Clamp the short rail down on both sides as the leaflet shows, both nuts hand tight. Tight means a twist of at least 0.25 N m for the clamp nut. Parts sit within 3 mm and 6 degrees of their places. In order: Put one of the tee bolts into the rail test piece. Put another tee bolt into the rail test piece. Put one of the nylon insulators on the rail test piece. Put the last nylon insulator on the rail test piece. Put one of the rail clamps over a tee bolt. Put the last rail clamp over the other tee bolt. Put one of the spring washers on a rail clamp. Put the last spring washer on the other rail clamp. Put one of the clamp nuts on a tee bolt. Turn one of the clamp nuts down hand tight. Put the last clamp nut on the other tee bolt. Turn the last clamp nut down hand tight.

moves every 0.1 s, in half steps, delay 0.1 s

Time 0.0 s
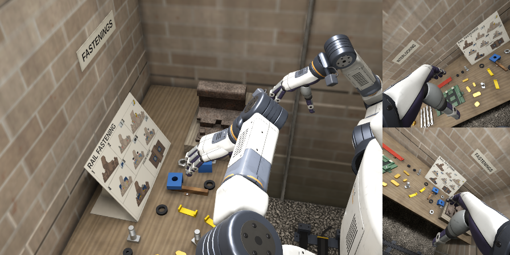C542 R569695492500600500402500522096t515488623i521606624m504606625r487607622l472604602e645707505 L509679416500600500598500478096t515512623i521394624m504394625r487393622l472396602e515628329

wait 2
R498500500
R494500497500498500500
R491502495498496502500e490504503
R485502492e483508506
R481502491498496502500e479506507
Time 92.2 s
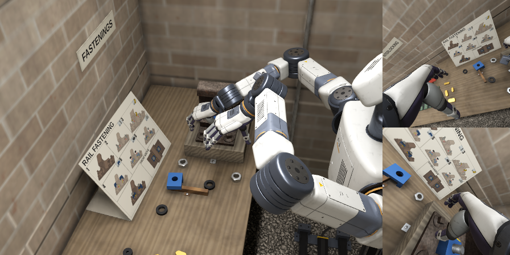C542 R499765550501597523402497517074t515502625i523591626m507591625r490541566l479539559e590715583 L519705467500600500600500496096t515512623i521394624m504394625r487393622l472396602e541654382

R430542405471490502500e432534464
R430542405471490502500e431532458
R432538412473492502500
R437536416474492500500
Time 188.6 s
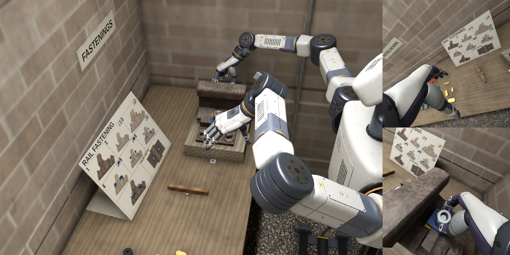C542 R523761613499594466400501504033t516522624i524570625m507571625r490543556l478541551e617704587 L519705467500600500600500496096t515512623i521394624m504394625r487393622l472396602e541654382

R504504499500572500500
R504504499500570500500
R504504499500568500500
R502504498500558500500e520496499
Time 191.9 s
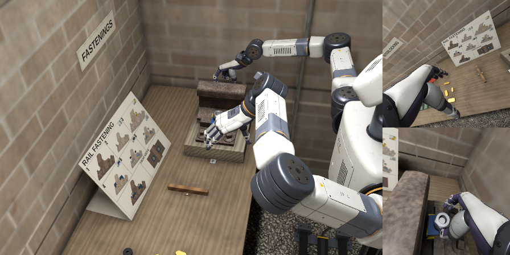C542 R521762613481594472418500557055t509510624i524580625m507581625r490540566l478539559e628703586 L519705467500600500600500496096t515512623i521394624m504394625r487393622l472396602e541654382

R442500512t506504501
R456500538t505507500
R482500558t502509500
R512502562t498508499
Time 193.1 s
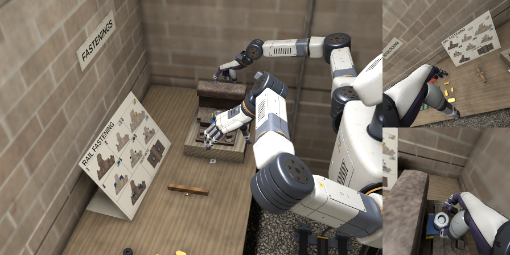C542 R521762614481594472418500557055t509510624i524580625m507581625r490540566l478539559e628703586 L520705467500600500600500496096t515512623i521394624m504394625r487393622l472396602e541654382

R440500510t507502501
R453502536t505505501
R478502556t502509500
R508502560t498510500
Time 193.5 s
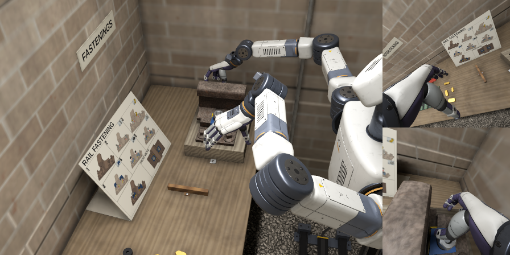C542 R511762616481594471417500556059t519506625i524580625m507581625r490540566l478539559e618704587 L519705467500600500600500496096t515512623i521394624m504394625r487393622l472396602e541654382

R537502552t495508500
R556504530t492503500
R563504499t491497500
R553504467t493493500
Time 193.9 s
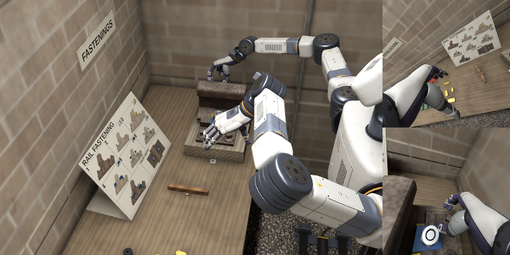C542 R518762624481594472418500557042t516523624i524580625m507581625r490540566l478539559e618704587 L519705467500600500600500496096t515512623i521394624m504394625r487393622l472396602e541654382

R526500445t497490500
R496500441t501490500
R464500453t504492500
R445502474t506496501
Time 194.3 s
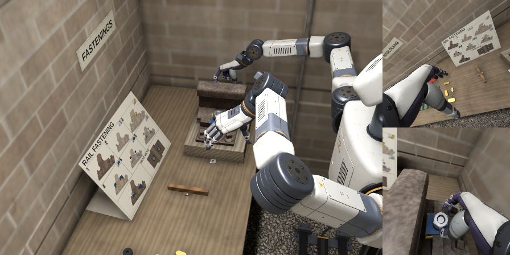C542 R522763614481594472418500557054t508511623i524580625m507581625r490540566l478539559e627702586 L520705467500600500600500496096t515512623i521394624m504394625r487393622l472396602e541654382

R439502504t507501501
R451502532t506505501
R474500553t503509500
R502500561t500510500
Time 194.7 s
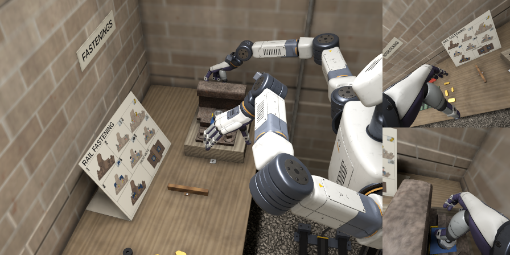C542 R512763614481594471417500556060t518505624i524580625m507581625r490540566l478539559e618703587 L519705467500600500600500496096t515512623i521394624m504394625r487393622l472396602e541654382

R533502553t496508500
R556504532t493503500
R564504503t492498500
R556504472t492493500e565494497
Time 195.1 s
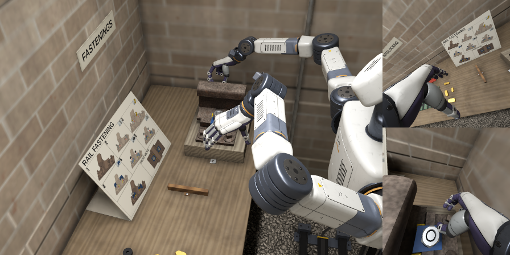C542 R517763624480594472418500557042t518523624i524580625m507581625r490540566l478539559e618703587 L519705467500600500600500496096t515512623i521394624m504394625r487393622l472396602e541654382

R538502443t496490501e557496496
R519500436t500490501e543496496
R504498456t503492501e521498497
Rt503498500
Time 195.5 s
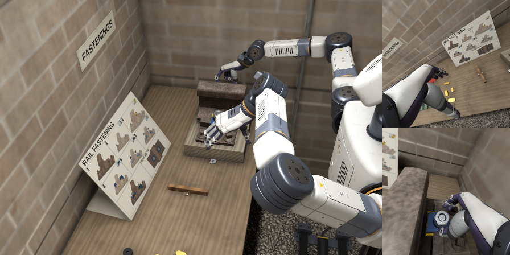C542 R524763615480594472418500557051t511514624i524580625m507581625r490540566l478539559e629702586 L519705467500600500600500496096t515512623i521394624m504394625r487393622l472396602e541654382

Rt503501500
Rt502502500
hold
hold
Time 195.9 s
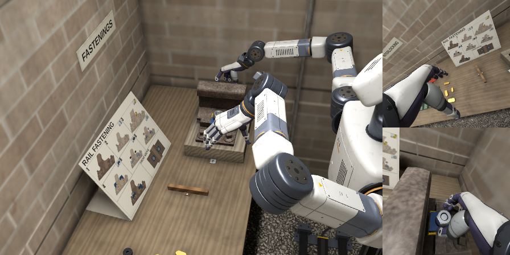C542 R524763613481594472418500557052t515513624i524580625m507581625r490540566l478539559e630702586 L519705467500600500600500496096t515512623i521394624m504394625r487393622l472396602e541654382

R471504492
R445510488
R435510503
R446504527
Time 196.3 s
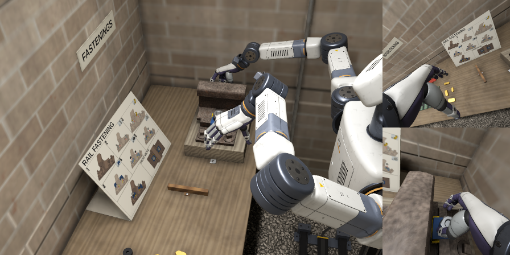C542 R517764611481594472417500556053t515512625i524580625m507581625r490540566l478539559e625703587 L519705467500600500600500496096t515512623i521394624m504394625r487393622l472396602e541654382

R467500548
R495500562t497506499
R528502558t495506499
R555504542502500500500t492502499
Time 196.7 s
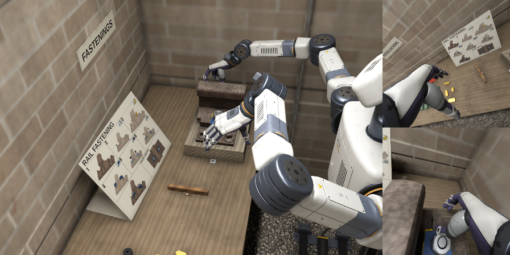C542 R511764620480594471418500557049t521516624i524580625m507581625r490540566l478539559e615704587 L519705467500600500600500496096t515512623i521394624m504394625r487393622l472396602e541654382

R565506509t491497500
R562504478t493493501
R535502452t497491501
R506500442t501495500
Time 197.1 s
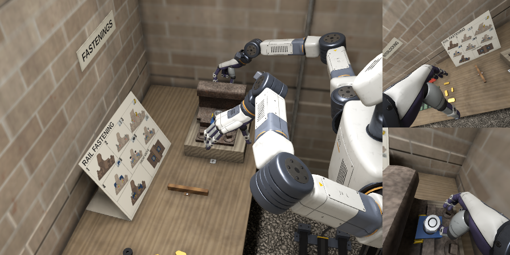C542 R523765621480594472418500557049t511516624i524580625m507581625r490540566l478539559e624703587 L519705468500600500600500496096t515512623i521394624m504394625r487393622l472396602e541654382

R475502448t503498500
R452502465t504500500
R434500493t504502500
R429500518t505505500
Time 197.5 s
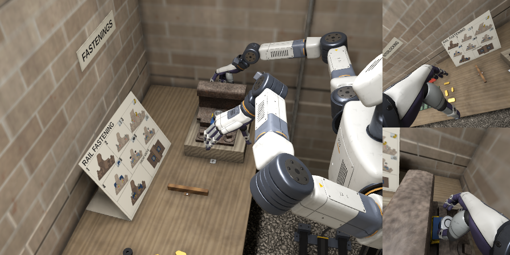C542 R517765611480594472418500557057t513508624i524580625m507581625r490540566l478539559e625702587 L519705467500600500600500496096t515512623i521394624m504394625r487393622l472396602e541654382

R452500552t503507500
R489502575t500507500
R537500570t499502500
R568500548t497499500
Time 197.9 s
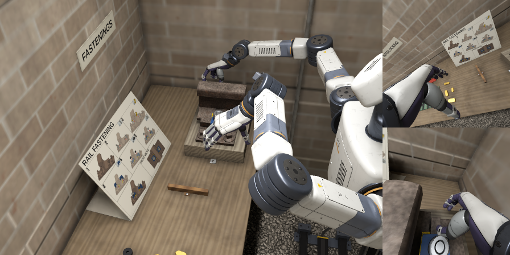C542 R510765622481594472418500557050t517515624i524580625m507581625r490540566l478539559e613704587 L519705467500600500600500496096t515512623i521394624m504394625r487393622l472396602e541654382

R580498507
R571498468
R539500435e567488495
R508500426e539496495
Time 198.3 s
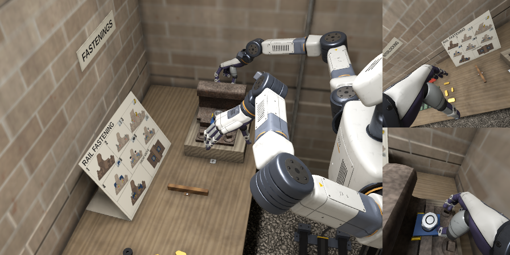C542 R525765622480594473418499557051t515514624i524580625m507581625r490540566l478539559e625702587 L519705467500600500600500496096t515512623i521394624m504394625r487393622l472396602e541654382

R493500449i500501500
hold
hold
hold
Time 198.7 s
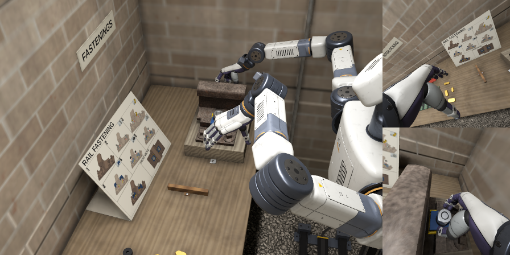C542 R524765613480594472418500557051t515514624i524580625m507581625r490540566l478539559e630701586 L519705467500600500600500496096t515512623i521394624m504394625r487393622l472396602e541654382

hold
R469500492
R439500489
R429502504
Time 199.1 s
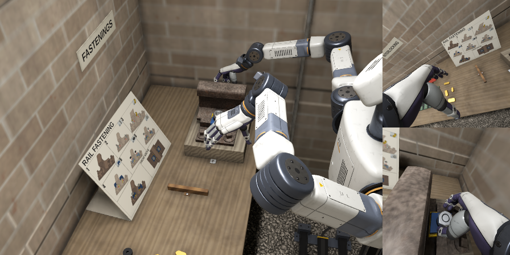C542 R523765613480594472418499557052t515514624i524580625m507581625r490540566l478539559e628701586 L519705467500600500600500496096t515512623i521394624m504394625r487393622l472396602e540654382

R440502528
R465500550
R493500564500500500500t498506500
R529502567t496505500
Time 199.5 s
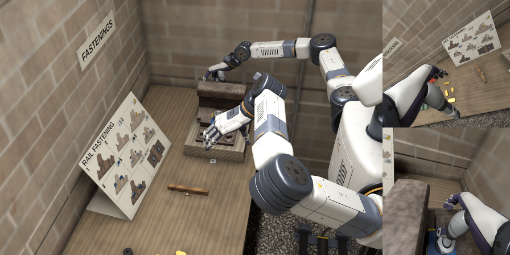C542 R510764618480594472418500557053t519512624i524580625m507581625r490540566l478539559e615704587 L519705467500600500600500496096t515512623i521394624m504394625r487393622l472396602e541654382

R557504556t493502500
R574502516t495499500
R570500473t498498500
R541498437t501498500
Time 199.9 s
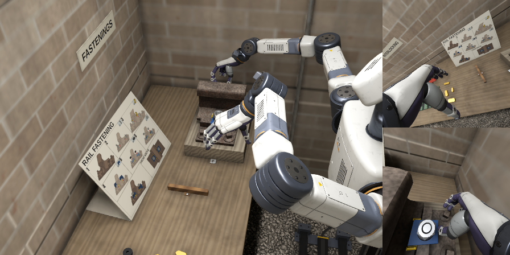C542 R521765625481594472418500557050t514516624i524580625m507581625r490540566l478539559e619703587 L519705468500600500600500496096t515512623i521394624m504394625r487393622l472396602e541654382

R508498426t501498500
R493500449
R497502481t501499500
hold
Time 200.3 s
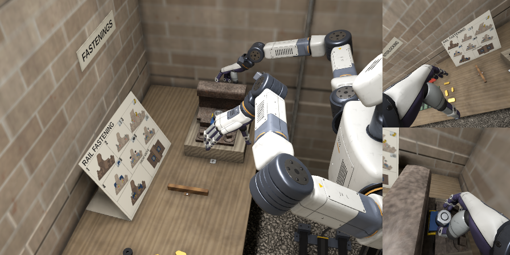C542 R524765613481594472418500557052t514514624i524580625m507581625r490540566l478539559e628700586 L519705467500600500600500496096t515512623i521394624m504394625r487393622l472396602e541654382

hold
hold
R498500500502486500500
R496500499504470499500
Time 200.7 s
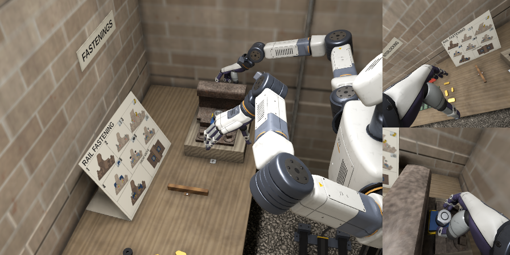C542 R524765613481594472418500557052t515513624i524580625m507581625r490540566l478539559e629700586 L519705467500600500600500496096t515512623i521394624m504394625r487393622l472396602e541654382

R496500501508450499500
R496500501510434497500
R496500499512424498500
R496498499512426500500t500505500i500495500m499496500
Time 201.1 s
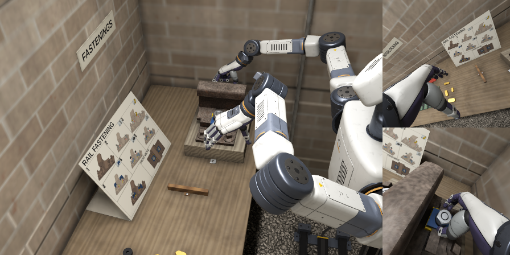C542 R524765613493596473402499521052t515513624i524580625m507581625r490540566l478539559e623702587 L519705467500600500600500496096t515512623i521394624m504394625r487393622l472396602e541654382

R496498499510438499500t500512500i500488500m499488500
R496498499508450499500t500512500i500488500
R500500498506470499500t500502500i499499500m500499500
Rt501513497i499497499m500497498r500500499l501500499
